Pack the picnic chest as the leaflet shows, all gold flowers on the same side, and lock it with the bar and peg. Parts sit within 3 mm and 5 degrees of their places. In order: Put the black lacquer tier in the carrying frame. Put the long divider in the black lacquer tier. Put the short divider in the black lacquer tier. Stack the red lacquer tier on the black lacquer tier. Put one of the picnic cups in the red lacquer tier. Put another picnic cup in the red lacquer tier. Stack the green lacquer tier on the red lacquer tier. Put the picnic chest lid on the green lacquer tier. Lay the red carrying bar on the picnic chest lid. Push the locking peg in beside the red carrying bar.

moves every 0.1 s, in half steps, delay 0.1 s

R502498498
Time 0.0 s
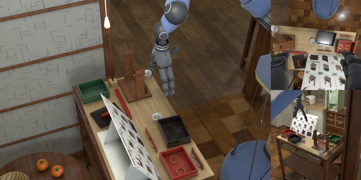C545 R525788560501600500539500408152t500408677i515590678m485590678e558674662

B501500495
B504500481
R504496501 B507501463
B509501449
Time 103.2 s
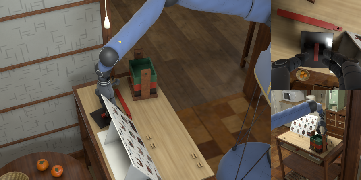C545 R461852575500600501554501416040t500468676i515531678m485530678e537730646

R504516497t500508500i500492500m500492500
R504534497500500498500t500502500i500499500m500498500
R504536499t500509497i500493498m500493498
R502528500498500500500t500505500i500496500m500495500
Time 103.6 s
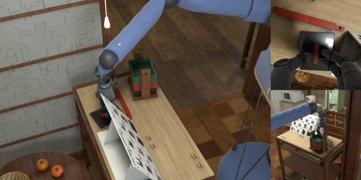C545 R461858575501600501554500416030t500473676i515527677m485525678e537734645

R502514500t500503501i500497501
Rt500501502i500498501m500497501
Rt500502501i500496501
Rt500507498i500494498m500495498
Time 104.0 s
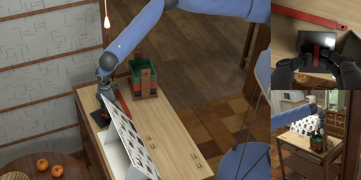C545 R461859575500600500554500416022t500478676i515523678m485521678e536735646

Rt500514495i500490496m500489496
Rt500520491i500485494m500484494
Rt500518492i500486495m500484494
hold
R504496497
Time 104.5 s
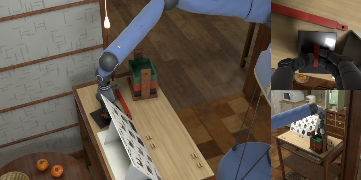C545 R461860575500600500554500416011t500484674i515517676m485517677e536736646

R504486499t500518492
R502468500i500487495
R499436506
R498410512500498500500
R496396517500492500500e512444498
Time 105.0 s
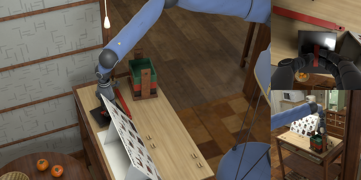C545 R460850576500600500554500416010t500484674i515517676m485517677e538728649

R497398519502486500500e515440494
R501402524502478500500e516442502
R510410529500472498500e518442514
R523422537500468498500e518448528
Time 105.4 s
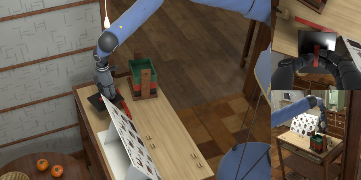C545 R460829581500600500565500424010t500484674i515517676m485517677e542713653

R534432544502466500500e522450541
R548442552502460500500e526450557
R560450556500456498500e530452569
R569456561500452498500
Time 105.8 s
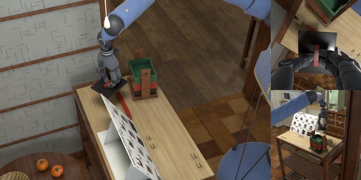C545 R468816592500600500584500445010t500484674i515517676m485517677e549701667

R571460563500450498500
R573462565500450498500
R573464565502452498500
R573462565502454500500e548460570
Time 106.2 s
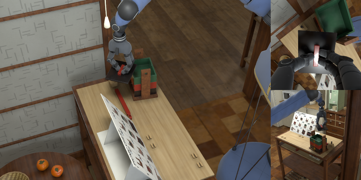C545 R481808604500600499597500475010t500484674i515517676m485517677e556693682

R573462563500458498500e550462570
R573466563500462498500
R571474559502466498500
R557492549502476498500
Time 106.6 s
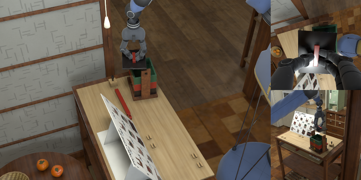C545 R497801619500600499600500508010t500484674i515517676m485517677e568684699

R541508535502486498500
R523522519502492498500
R509526505
R504518497
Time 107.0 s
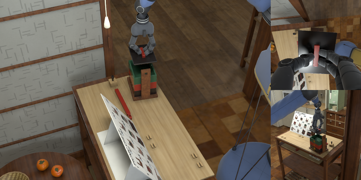C545 R506803628500600500598500521010t500484674i515517676m485517677e573685709

hold
hold
hold
hold
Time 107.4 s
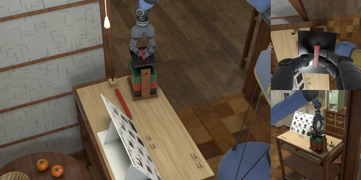C545 R506805628501600500598499521010t500484674i515517676m485517677e573686709

hold
hold
hold
hold
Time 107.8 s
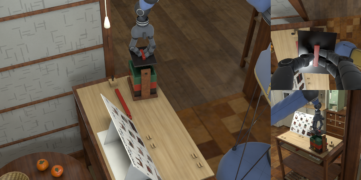C545 R506805628501600500598499521010t500484674i515517676m485517677e573686709

R501500494
R499508492e493506495
R499524494e489514495
R502538498e486524502
R502544498
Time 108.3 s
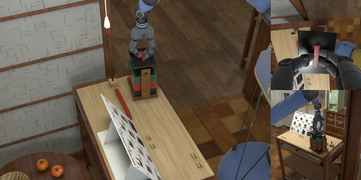C545 R506809627501600500598499521010t500484674i515517676m485517677e571688708

R502538498498500500500e479540511
R504526497e482544517
R502514500e488536514
R504506499e491522505
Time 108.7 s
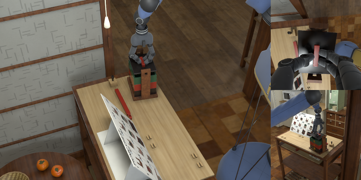C545 R506817627501600500598499521010t500484674i515517676m485517677e568694710

Re494510501
hold
R502496498
hold
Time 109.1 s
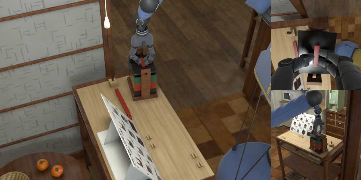C545 R506818627501600500598499521010t500484674i515517676m485517677e567696711

R502498500
R502502500502498500500
R504506497
R503510495
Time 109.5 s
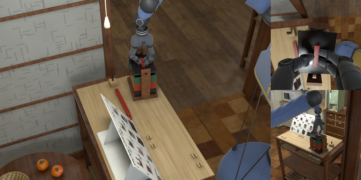C545 R506819627501600500598499522010t500484674i515517676m485517677e567696710

R502510498
R502508500
R502506500
R504504497
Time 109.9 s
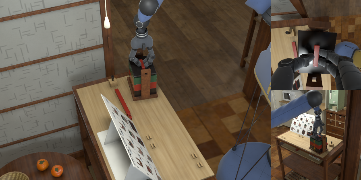C545 R506822627501600500597499522010t500484674i515517676m485517677e566698710

R504500497
R502498498
hold
Rt500517493m500484494
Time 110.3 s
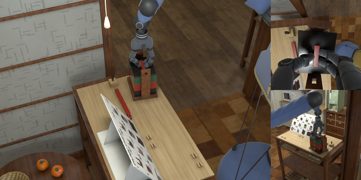C545 R506823627501600500597499522010t500484674i515517676m485517677e565698710

Rt500513495i500490497m500488496
Rt500504498i500496499m500496499
Rt500499500i500501500m500501500
R504494497t500498500i500502500m500502500
R504492497t500497500i500503500m500503500
R502486498t500497500i500504500m500504500
R502480500t500487500i500512500m500512500
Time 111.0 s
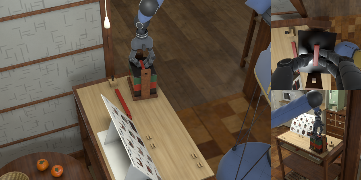C545 R506822627501600500597499522017t500481675i515520677m485520677e566698710

R504474497t500487501i500511501m500512501
R502468498t500490501i500509501
R497460496t500495501
R489456493m500502500
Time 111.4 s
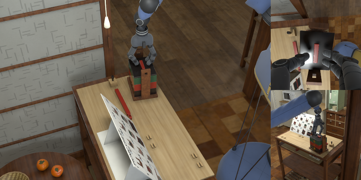C545 R506816627501600500598499522042t500468676i515531678m485531678e568695710

R464464487500496500500e492484469
R434478479500492500500
R417496471500490502500
R411510470500490502500
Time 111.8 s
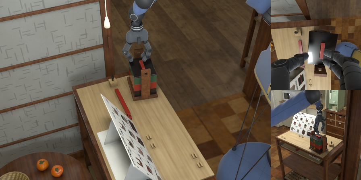C545 R498810624502600500597498525044t500466676i515532678m485533678e566692704

R418520473500490502500e460520433
R428530478500490502500
R447540483501490504500
R460554487501492504500
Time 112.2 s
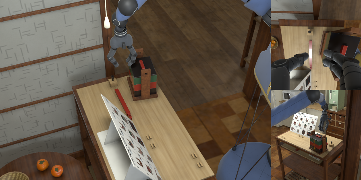C545 R479815619502600500595498533044t500466676i515532678m485533678e557696689

R477562491
R489566495e473556498
R497556496e477560511
R502538498e483548510
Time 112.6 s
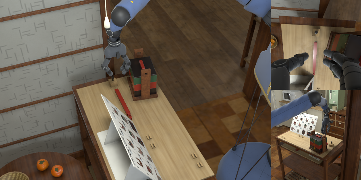C545 R473828617501600501593499536044t500466676i515532678m485533678e551705685

R504516499500498502500
R504502499
hold
hold
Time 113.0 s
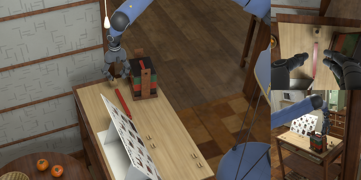C545 R472834617500600500593499537044t500466676i515532678m485533678e550710686

hold
hold
hold
R502496500
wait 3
R504520499t500505500i500495500m500495500
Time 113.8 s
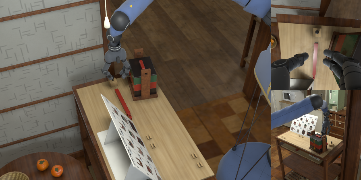C545 R472834617500600500593500537044t500466676i515532678m485533678e550710687

R504542499
R502554498t500505500m500495500
R500554498m500498500
R502552498t500506498i500495499m500495499
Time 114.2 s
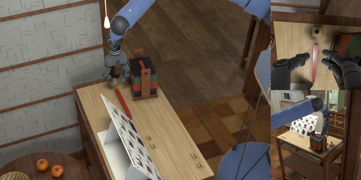C545 R472843617501600501593499537034t500471676i515528678m485528678e547717686

R504552499t500501500i500499500m500499500
R502552500e487556506
R502552500t500498501e487562510
R502546498500502500500
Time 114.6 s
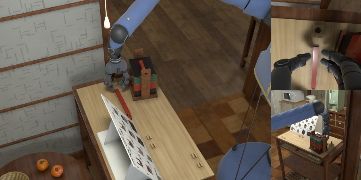C545 R472854617501600501593499537030t500473676i515526678m485526678e545724687

R502532498
R502514498t500499500
hold
hold
